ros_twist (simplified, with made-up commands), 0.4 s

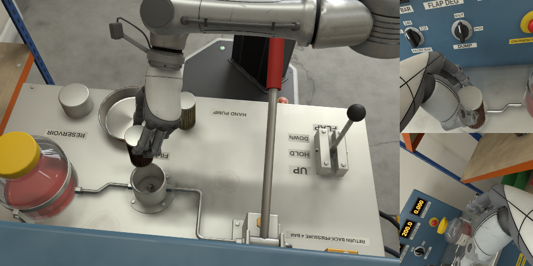R 621 -128 1078, 13 99 -6, 96 -14 -25, 104, tips 9 -10 133, 25 112 135, 7 113 135, -11 113 131. L 658 342 973, 40 -14 -91, -40 -91 -4, 35, tips 14 -24 134, 26 -75 136, 7 -74 135, -11 -47 60. Camera 805 689 1612, -33 -38 -86, -77 64 1

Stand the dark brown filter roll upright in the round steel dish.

right_twist: {linear: {x: 0.000, y: 0.000, z: 0.000}, angular: {x: 0.00, y: 0.00, z: 0.00}}
right_gripper: {position: 0.104}
right_thumb: {thumb_x: 0.000, thumb_y: 0.000, thumb_z: 0.000}
right_index: {index_x: 0.000, index_y: 0.000, index_z: 0.000}
right_middle: {middle_x: 0.000, middle_y: 0.000, middle_z: 0.000}
right_ring: {ring_x: 0.000, ring_y: 0.000, ring_z: 0.000}
left_twist: {linear: {x: -0.087, y: -0.210, z: -0.005}, angular: {x: 0.00, y: 0.01, z: 0.18}}
left_gripper: {position: 0.020}
left_thumb: {thumb_x: 0.000, thumb_y: 0.000, thumb_z: 0.000}
left_index: {index_x: 0.000, index_y: 0.000, index_z: 0.000}
left_middle: {middle_x: 0.000, middle_y: 0.000, middle_z: 0.000}
left_ring: {ring_x: 0.000, ring_y: 0.000, ring_z: 0.000}
